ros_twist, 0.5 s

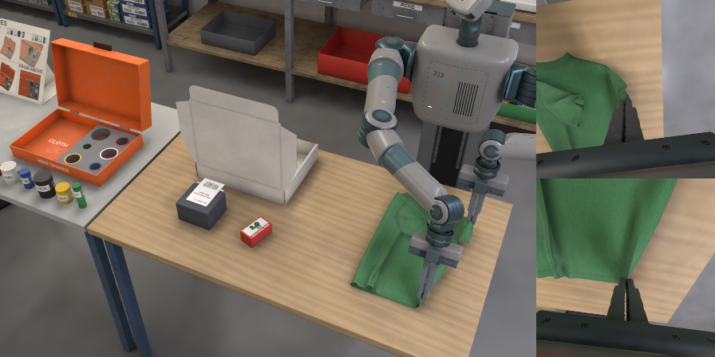R 794 121 838, 34 0 -94, 0 100 0, 4. L 496 177 881, 13 0 -99, 0 100 0, 2. Base. Camera 1888 245 2183, -66 -36 -66, -45 89 -3

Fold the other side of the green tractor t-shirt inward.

right_twist: {linear: {x: 0.001, y: -0.028, z: 0.012}, angular: {x: 0.00, y: 0.00, z: 0.00}}
right_gripper: {position: 0.000}
left_twist: {linear: {x: -0.001, y: -0.102, z: 0.039}, angular: {x: 0.00, y: -0.06, z: 0.00}}
left_gripper: {position: 0.000}
cmd_vel: {linear: {x: 0.000, y: 0.000}, angular: {z: 0.000}}
